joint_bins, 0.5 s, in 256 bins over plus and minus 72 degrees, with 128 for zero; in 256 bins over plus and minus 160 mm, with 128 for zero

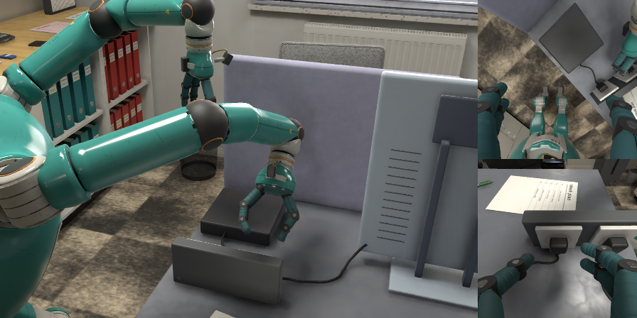R joints 135 39 -131 57 125 -109 -110, 539 -279 113, -52 -50 -69, -72 69 5, 61, tips 0 -40 145, 12 39 147, -12 39 146. L joints 152 36 -88 70 -57 98 -23, 498 -36 314, 0 0 -100, 0 -100 0, 126, tips 0 75 145, 12 -74 147, -12 -74 147. Torso joints 348. Camera 58 -1089 768, 41 79 -45, 89 -45 1

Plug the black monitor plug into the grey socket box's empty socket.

144 142 134 141 128 129 130 125 128 128 128 128 128 128 128 128 128 128 128 128 127 128 128 128 255 128 128 128 128 128 128 128 128 128 127
